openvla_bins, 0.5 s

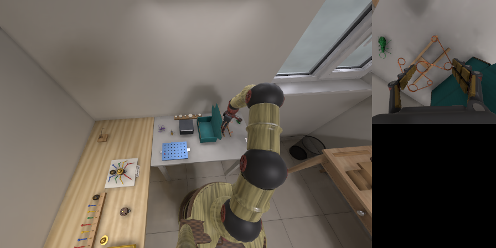R 333 21 1065, 1 56 83, -64 64 -43, 103. Base. Camera 951, 0 -57 -82

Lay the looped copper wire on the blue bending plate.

148 170 53 128 131 135 191 128 128 128
